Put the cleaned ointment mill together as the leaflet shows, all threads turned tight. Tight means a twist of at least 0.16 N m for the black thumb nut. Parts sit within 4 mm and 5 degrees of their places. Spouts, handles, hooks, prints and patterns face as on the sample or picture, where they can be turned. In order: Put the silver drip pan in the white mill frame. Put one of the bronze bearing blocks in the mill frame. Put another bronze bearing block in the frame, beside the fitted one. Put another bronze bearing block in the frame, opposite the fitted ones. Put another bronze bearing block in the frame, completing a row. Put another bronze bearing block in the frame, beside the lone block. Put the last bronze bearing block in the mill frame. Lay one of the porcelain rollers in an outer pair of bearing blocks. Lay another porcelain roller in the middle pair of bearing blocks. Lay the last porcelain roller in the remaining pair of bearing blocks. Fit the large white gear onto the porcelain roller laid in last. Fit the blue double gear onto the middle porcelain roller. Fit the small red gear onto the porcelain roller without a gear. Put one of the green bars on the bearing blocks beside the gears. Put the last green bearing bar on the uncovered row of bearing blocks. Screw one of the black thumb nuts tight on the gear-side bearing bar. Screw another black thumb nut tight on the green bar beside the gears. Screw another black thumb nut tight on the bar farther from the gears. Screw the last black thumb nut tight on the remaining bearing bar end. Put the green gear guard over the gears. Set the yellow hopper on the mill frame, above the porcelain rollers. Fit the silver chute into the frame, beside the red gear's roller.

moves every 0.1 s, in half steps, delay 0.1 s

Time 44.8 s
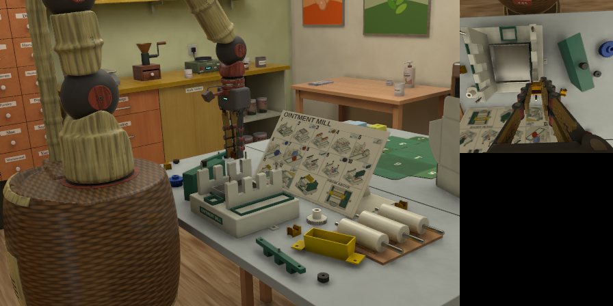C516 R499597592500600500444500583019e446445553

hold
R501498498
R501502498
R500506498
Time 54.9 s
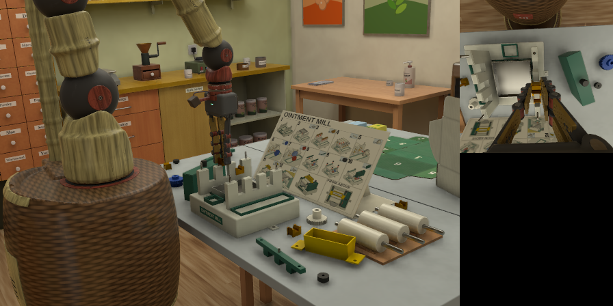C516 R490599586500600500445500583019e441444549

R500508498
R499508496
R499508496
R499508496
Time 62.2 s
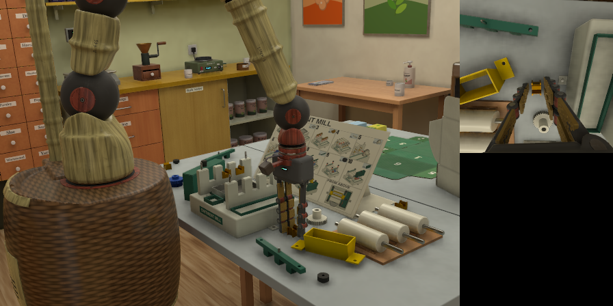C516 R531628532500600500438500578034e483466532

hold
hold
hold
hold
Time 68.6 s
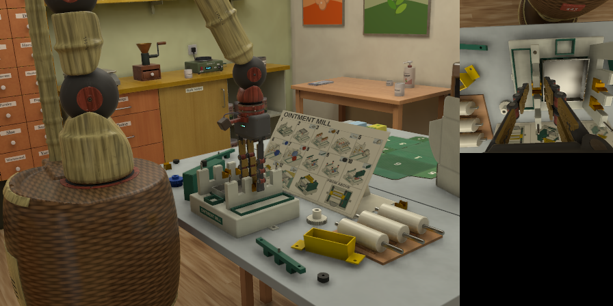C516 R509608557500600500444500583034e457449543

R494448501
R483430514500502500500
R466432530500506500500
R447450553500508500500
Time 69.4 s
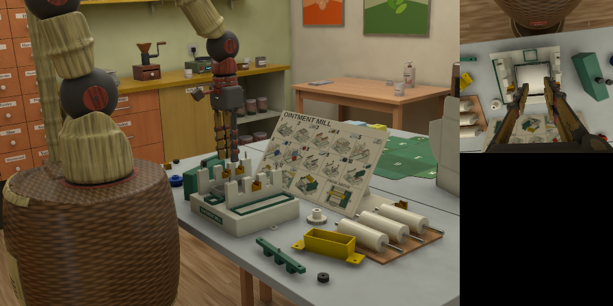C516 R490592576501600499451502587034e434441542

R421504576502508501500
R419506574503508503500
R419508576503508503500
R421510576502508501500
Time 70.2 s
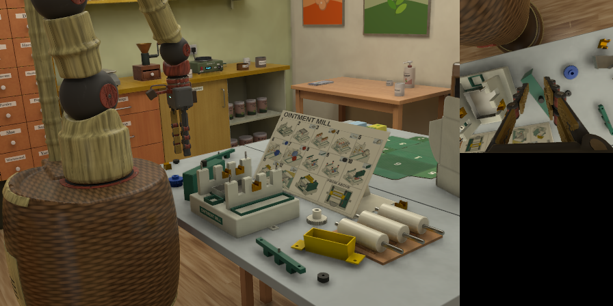C516 R459596606501600499461502592034e429442552

R421518574503508503500
R422520573503510503500
R422524573502510501500
R422526571502508501500
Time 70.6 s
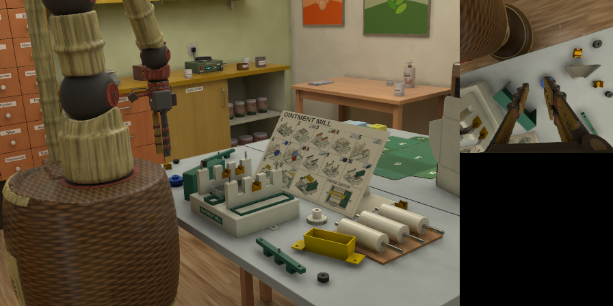C516 R441601624501600499468501595034e426446567

R422530571502508501500
R426534570503508503500
R427540568503508503500
R436546560502508501500
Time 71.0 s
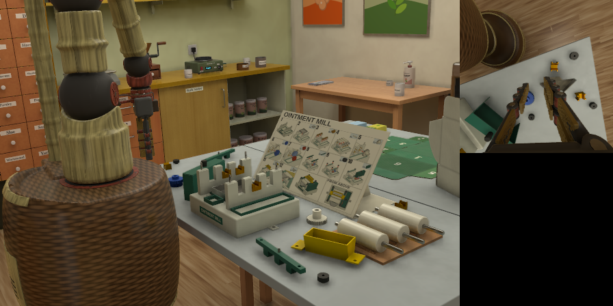C516 R425609640501600499473501596034e421453581

R447548547502508501500
R468546530
R485538514502504501500
R495522503502502501500
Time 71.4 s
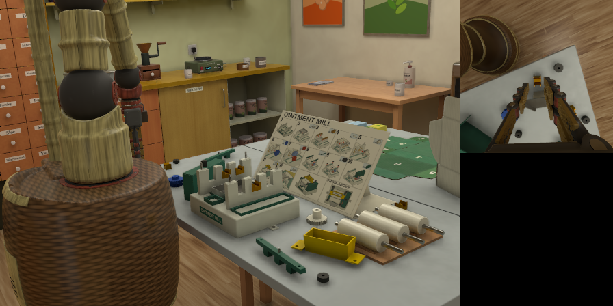C516 R417619647501600499477501597034e418460592

R498506499
hold
hold
R500512498
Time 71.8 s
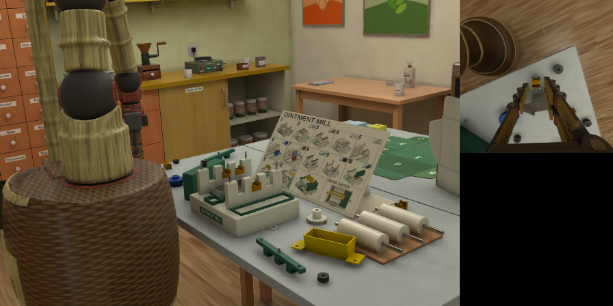C516 R417620647500600500478500597034e418461593

R501526496
R501532496
R500528498500500500475
R500520498
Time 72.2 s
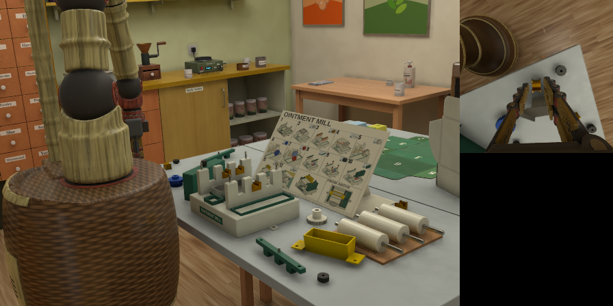C516 R417626647500600500478500597034e418465597

R500514498
hold
hold
R500496498
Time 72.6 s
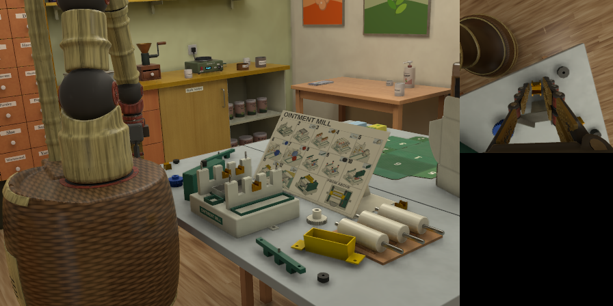C516 R417629647500600500478500597023e418466598

hold
hold
hold
R501474494
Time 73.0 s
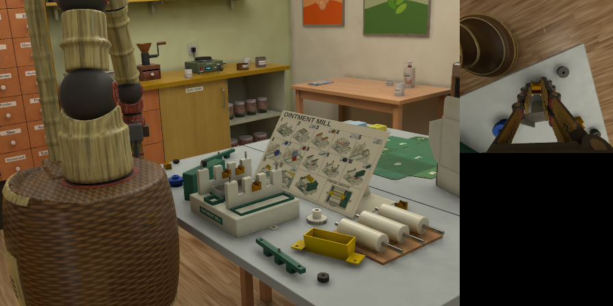C516 R417629647500600500478500597020e418466598

R503452485500496500500
R511434460502492500500
R522432433500490500500
R530434415500488500500
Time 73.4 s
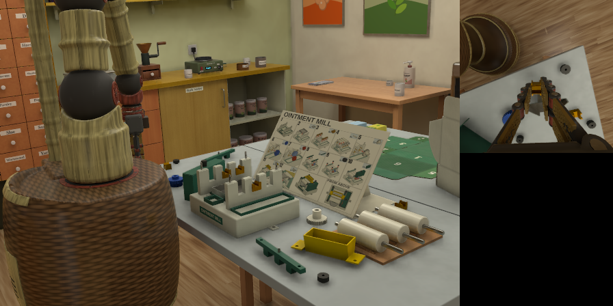C516 R420617639500600501473499596019e419457586

R535440410498486500500
R539446411498486499500
R543450412498488499500
R550454413498488499500
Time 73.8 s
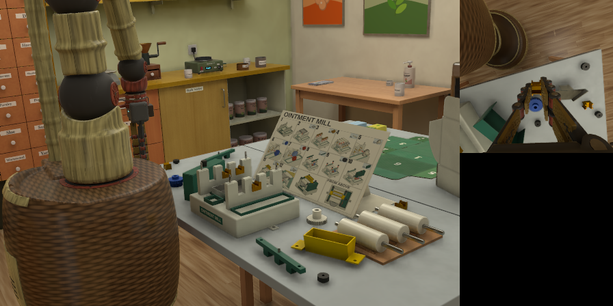C516 R427607623500600501465499593019e421449571

R556454413498486499500
R561456418498486499500
R566458421498486499500
R573462426498486499500
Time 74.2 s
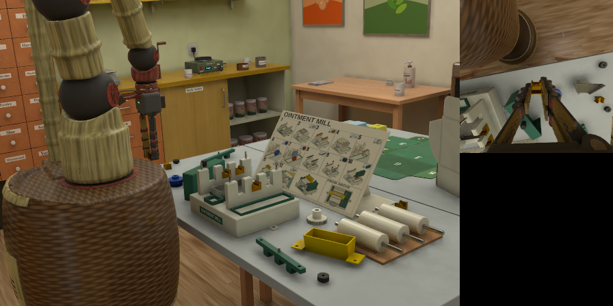C516 R439598605499600501456499590019e423442551

R580466430497488497500
R585470433497488497500
R590472438497488497500
R596480443497490497500
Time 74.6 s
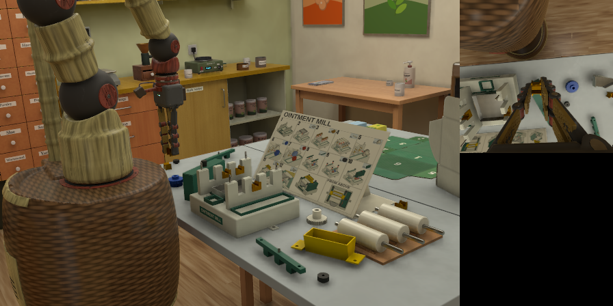C516 R456591591499600501447498585019e422439538

R597490447
R590504455
R578518466
R548530479
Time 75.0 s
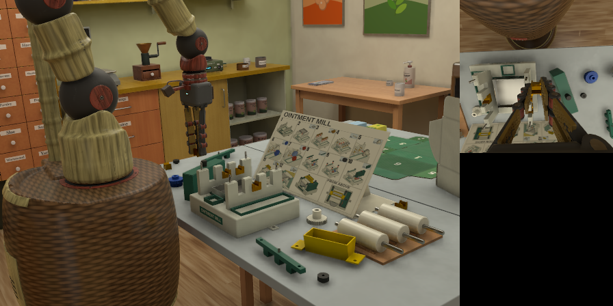C516 R476591581499600501445499583019e425439539

R522534489
R507522494
hold
hold
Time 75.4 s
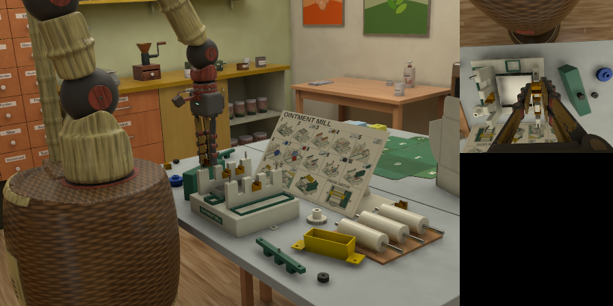C516 R480597579501600500444500583019e433441544

hold
hold
R500500498
R500504498
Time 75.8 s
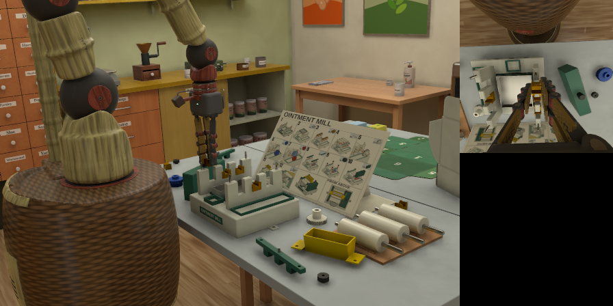C516 R480597579501600500444500583019e433441544

R500506498
R500506498
R500506498
R499508496
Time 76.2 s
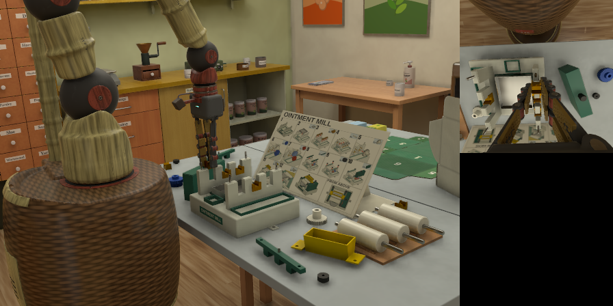C516 R481599579501600500444500583019e435442545

R497508497
R500508498
R500508498
R500508498
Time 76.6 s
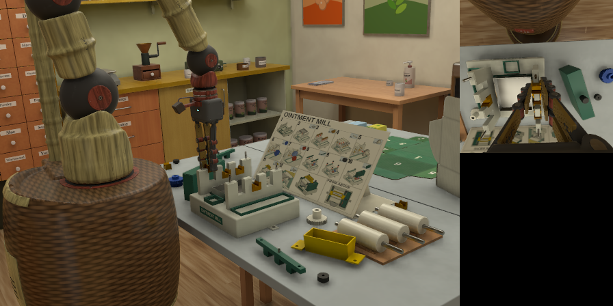C516 R480601579501600500444500583019e436443546

R500506498
R500506498
R500506498
R500508498
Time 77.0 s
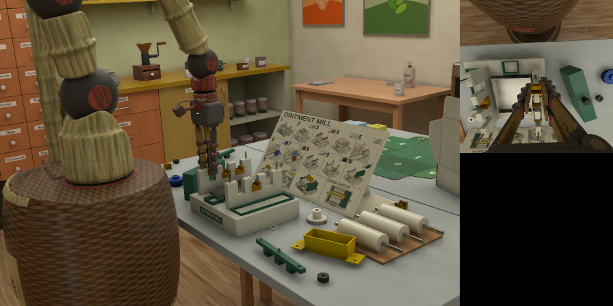C516 R480604579501600500444500583019e438444548

R500508498
R500508498
R500506498
R500506498
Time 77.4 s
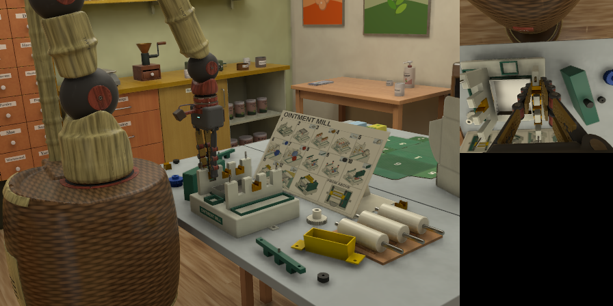C516 R480606579501600500444500583019e440445549

R500508498
R500508498
R500504498
hold
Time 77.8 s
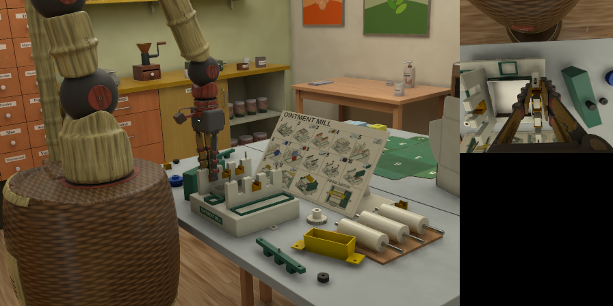C516 R480608579501600500444500583019e442446550

hold
R500496498
hold
hold
hold
R500498498500500500514
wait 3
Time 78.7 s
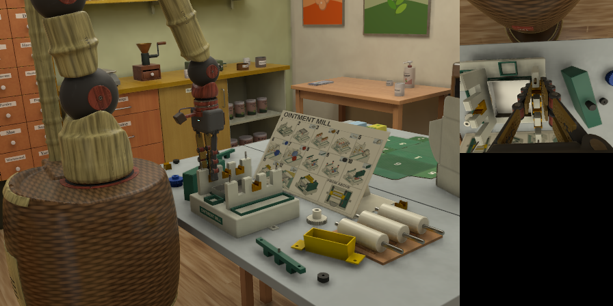C516 R480608579500600500444500583019e442446550

hold
hold
hold
hold
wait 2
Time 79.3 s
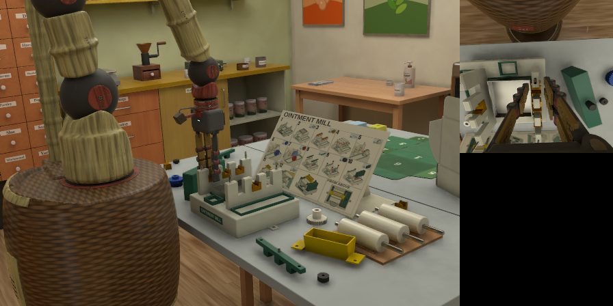C516 R480608579500600500444500583034e442446550

R500474498
R498450500500498500500
R490434519500488500500
R478434540500478500500
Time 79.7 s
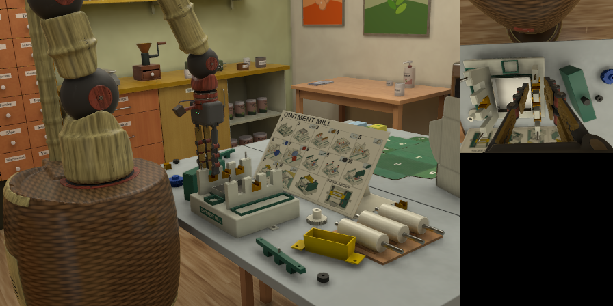C516 R480601580501600500443501582034e438444547

R467456569500470502500
R459482588500464502500
R457498598500460502500
R455504599500460502500
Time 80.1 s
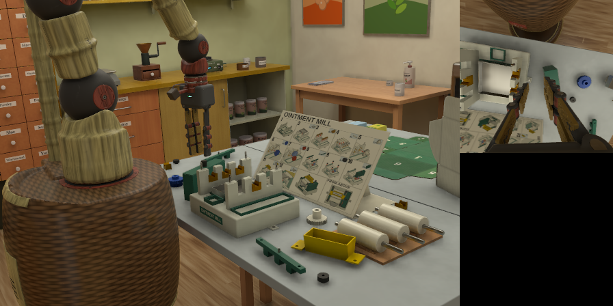C516 R472594599501600499423501564034e432441550

R453510597502460501500
R452512595502462501500
R454514595502462501500
R454516595502460501500
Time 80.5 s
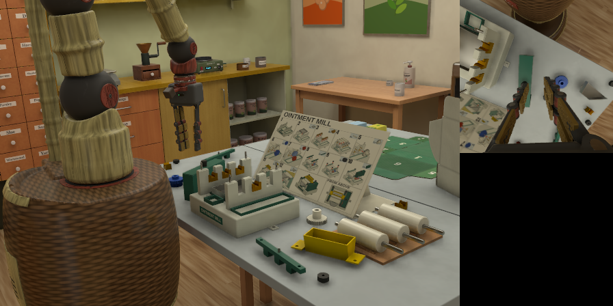C516 R464596617501600499410502543034e433444559

R454520595502460501500
R456520594502460501500
R456522594502460501500
R456524594502460501500
